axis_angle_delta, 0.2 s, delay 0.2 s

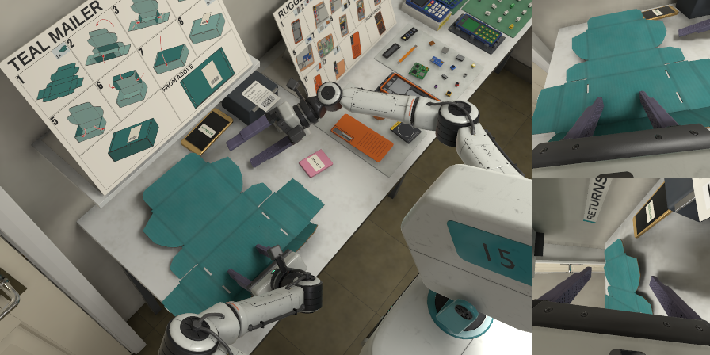R 659 -116 906, 36 83 -43, -17 -39 -90, 128. L 473 72 840, 71 -4 -70, -6 -100 0, 80. Base. Camera 134 371 2100, 32 -35 -88, -73 -68 0

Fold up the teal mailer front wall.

right position: 0.9 0.4 0.0; rotation: -0.07 -0.12 0.99 1.0
left position: 0.1 0.1 0.7; rotation: 0.28 0.95 0.15 0.5
base: 0.0 0.0 0.0
